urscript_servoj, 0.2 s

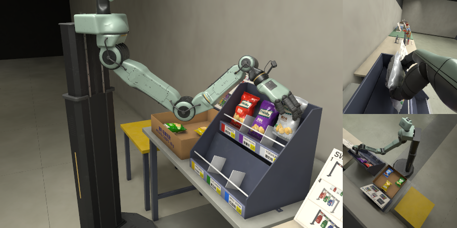R joints -23 50 86 -25 -91 62, 821 244 1137, 38 31 -87, 76 -65 9, 72, tips 20 10 148, 30 100 150, 8 102 150, -13 49 78. Torso joints 620. Base. Camera 1146 -1014 1562, -56 76 -33, 81 59 -1
servoj([-0.4071, 0.8640, 1.5018, -0.4417, -1.5822, 1.0764])
rq_move(96)
set_thumb([0.020, 0.010, 0.148])
set_index([0.030, 0.100, 0.150])
set_middle([0.008, 0.102, 0.150])
set_ring([-0.013, 0.049, 0.078])
set_torso([0.620])
set_base([0.000, 0.000, 0.0000])

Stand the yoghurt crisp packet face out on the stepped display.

servoj([-0.4327, 0.8607, 1.4148, -0.4689, -1.5171, 1.1103])
rq_move(101)
set_thumb([0.020, 0.012, 0.148])
set_index([0.030, 0.099, 0.150])
set_middle([0.008, 0.101, 0.150])
set_base([0.000, 0.000, 0.0005])
